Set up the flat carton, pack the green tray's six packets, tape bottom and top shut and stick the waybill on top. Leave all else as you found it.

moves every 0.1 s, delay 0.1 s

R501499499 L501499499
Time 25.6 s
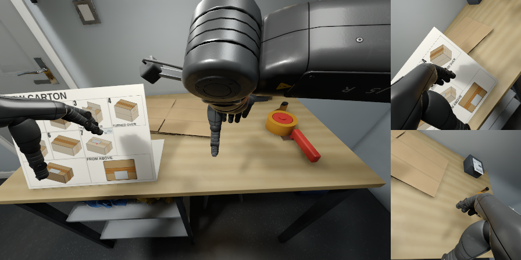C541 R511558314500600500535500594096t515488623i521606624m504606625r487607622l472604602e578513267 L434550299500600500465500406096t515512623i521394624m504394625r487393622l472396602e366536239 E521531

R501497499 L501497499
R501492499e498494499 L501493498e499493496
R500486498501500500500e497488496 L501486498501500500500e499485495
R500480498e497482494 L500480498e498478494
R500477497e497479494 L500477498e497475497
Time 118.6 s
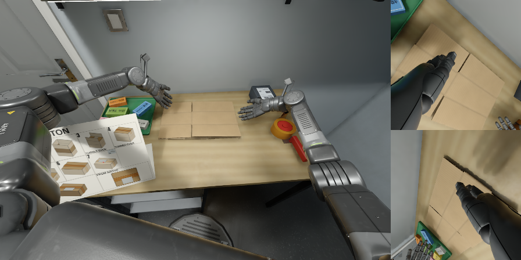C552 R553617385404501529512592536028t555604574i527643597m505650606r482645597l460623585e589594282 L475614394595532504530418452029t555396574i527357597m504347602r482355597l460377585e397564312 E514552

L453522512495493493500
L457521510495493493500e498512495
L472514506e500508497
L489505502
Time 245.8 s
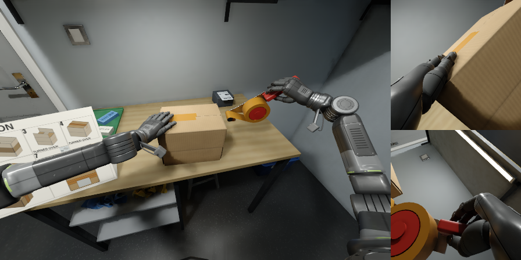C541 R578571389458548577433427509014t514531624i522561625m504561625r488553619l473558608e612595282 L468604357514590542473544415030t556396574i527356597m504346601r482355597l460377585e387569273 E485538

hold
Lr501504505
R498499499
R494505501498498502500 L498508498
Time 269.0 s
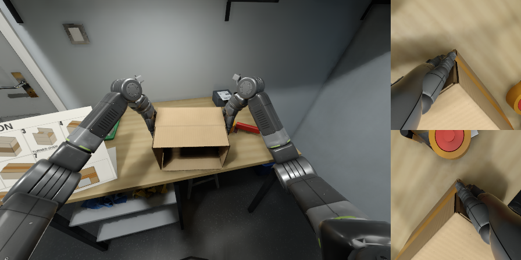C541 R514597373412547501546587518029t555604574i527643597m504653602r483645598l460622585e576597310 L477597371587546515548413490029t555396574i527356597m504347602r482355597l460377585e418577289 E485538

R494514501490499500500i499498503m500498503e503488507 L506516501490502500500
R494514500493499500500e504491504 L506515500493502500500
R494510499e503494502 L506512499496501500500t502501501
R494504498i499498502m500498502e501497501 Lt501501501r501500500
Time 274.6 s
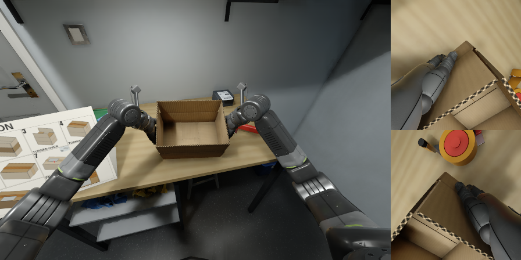C541 R514600369411544512545581538030t555604574i527644596m504654601r482645597l460623585e587601302 L477600367586543527550419469030t557396574i527356596m504346602r483355597l460377585e413590282 E485538

R494509508481499500500i500500499 L504509508480502499500t499501503m500501500
R495509507481499500500r500498503 L504510507481502498500t500502503m500503503
R494511506482499500500i500499500 L504512506482502498500t501502503i500500499m500500499
R494512506484499500500m500497503r500498502 L504513505484501498500t499501503i500499498
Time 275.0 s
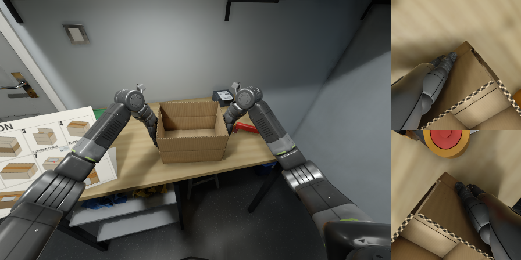C541 R514605373412547501547587517030t555604574i527644596m504654601r482646597l460623585e580597308 L477605370587547515548413491030t556397575i526356597m504348604r483355597l460377585e421582289 E485538

R494514504489499500500i500500501r500496504 L505513503489501499500t501501502
R494512502493499501500i500499501 L505513501493502499500t501502502i500499499m500499497
R494507499i500500501r500497503 L505508499m501499497
Rt501499500r500497503 Lt499501502i501499498m501499496
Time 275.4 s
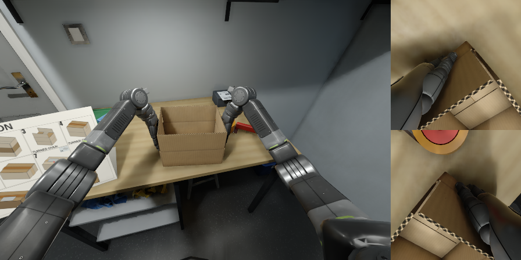C541 R514611374412548495548588507029t555604574i527644596m504653602r482645597l460623585e577596310 L477611372587548509548412501030t556397575i526357598m504348604r483355597l460377585e426579291 E485538

L505499497500501499500t499501502i501498497
R495498498m500497503r501497503 Lt500501502i500499499
Rt500499501 Li500499499m500499500
Rt501499501m500497504 Lt498501502m499502503
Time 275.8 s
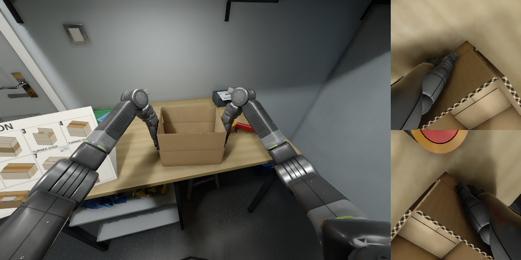C541 R514611374412548495548588507029t554604574i527644597m504653602r482645598l460623586e577596310 L477611372587548509548412501030t557397574i527356597m505347600r483355597l460377585e427579292 E485538

Rt502499501m500497504r500497503 Lt499501502i500499498m499502503
R498496498 L501498497t498501502m500500501
R507495499m500498503r500497504 L492496496501501499500m500501502
R515489497504500501500r500498503 L485490493504501499500i500501500m499500500
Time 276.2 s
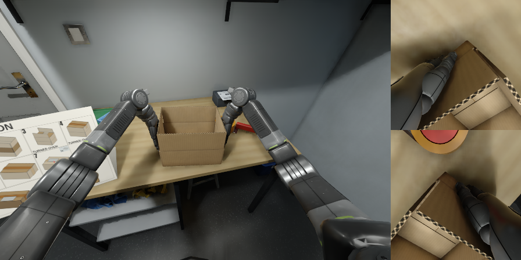C541 R515611374412547494547588507029t556603575i527644597m504652604r482643599l460622587e577596310 L476611371588547509547412500030t555397575i527357598m505347602r483355597l460377585e426579291 E485538

R517478491511500501500t501500500m500499500r500499501l500500499e525500489 L483478488510501500500t499500501i500499498m500500499
R514466484517500502500t500501499m500503497r500502497l500501498 L487466483516501501500t500499499m500499499e463511483
R512459481520500502500m500503496r500503497 L490459480520500501500t501499498
R511458481520500502500m500502498 L491458478521500501500
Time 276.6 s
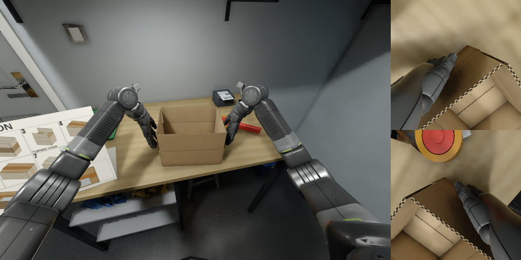C541 R521600370411546504545586524030t556604574i527644597m504653602r482644598l460622585e588596305 L471600367587546517549414484029t555396575i526359600m504346602r483355597l460377585e413583285 E485538

R510458482520500502500t499500500r500501499 L491458479521500501500
R510459482521500502500 L491458480521501501500
R510459482521500502500 L492459481521501501500
R508464484518499501500 L493465483517500501500
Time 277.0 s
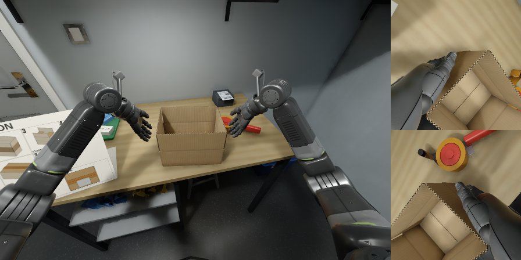C541 R525583364410541517544577547030t555604574i527644597m504653602r482645598l460622585e597596299 L468583360586541530550424460029t556396574i526359600m504347602r483355597l460377585e402586278 E485538

R504478490510499501500 L496479490510500500500
L498492496
hold
hold
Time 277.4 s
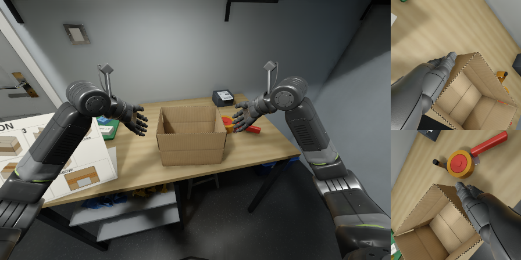C541 R526578362410538520543572554030t555604574i527644597m504653602r482645597l460622585e599595298 L467578358586538534551428453029t556396574i526359600m504347602r483355597l460377585e400586277 E485538

L499479499
L499463498
L499466498
L500486498
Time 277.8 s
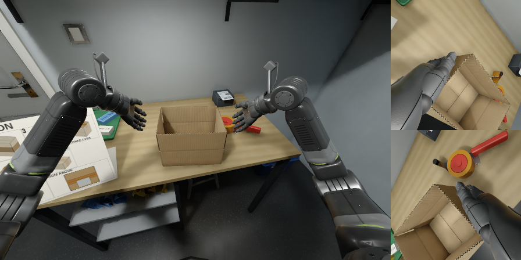C541 R526578362410538519542573554030t555604574i527644597m504653602r482645597l460622585e599595298 L467569357586538533550427453029t556396574i526359600m504347602r483355597l460377585e401581280 E485538

hold
R499499499
L499499499
Lt503502501i500499498
Lt519519512i499507507m500506506r500509508l500502502
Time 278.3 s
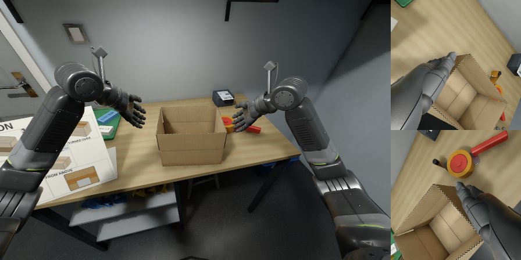C541 R526578362410538519542573554030t555604574i527644597m504653602r482645597l460622585e599595298 L467568357586538533550427453029t556396574i526359600m504347602r483355597l460377585e401580280 E485538

Lt521547530i499518516m501521516r502547523l502519514
Lt500576544i498528519m502533520r505590505l511562514
Lt457590540i498526515m502539516r507590466l517579485
Lt445572522r506556450l514559462
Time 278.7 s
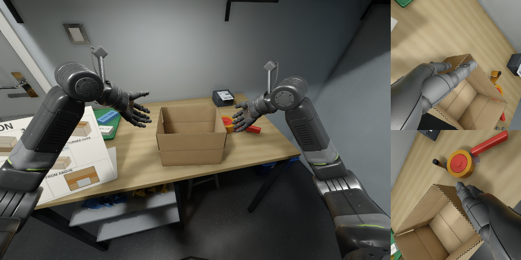C541 R526578362410538519542573554030t555604574i527644597m504653602r482645597l460622585e599595298 L467568357586538533550427453060t572453611i524384619m506373621r486426616l467419603e401580280 E485538

Lt458543504i500505502r503517464l510524464
Lt481520497l505503484
Lt489508498m500501500r500500494l502500494
L493506496498499504500l501499496
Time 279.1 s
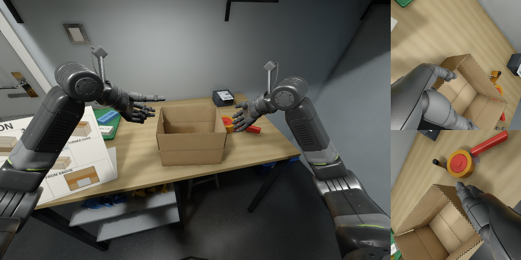C541 R526578362410538519542573554030t555604574i527644597m504653602r482645597l460622585e599595298 L467568357586538533550427453096t521511624i524397625m506393625r490460569l478462563e401580280 E485538

L481518490495496511500e489495493
L472528485493494516500e484495490
L469533483492493518500
L469535483491493518500
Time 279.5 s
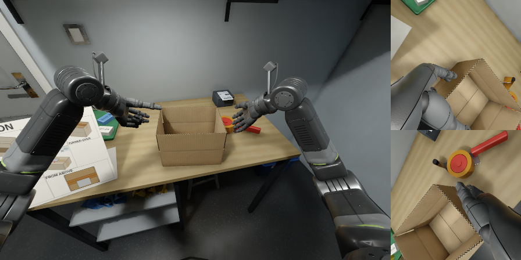C541 R526578362410538519542573554030t555604574i527644597m504653602r482645597l460622585e599595298 L460575355579550535561432460096t515512623i524396625m506393625r490460566l479461560e397579278 E485538

L470533484491493518500
L470533484491493519500e490496492
L471533484491493519500e487489493
L470534484491493519500e487487493
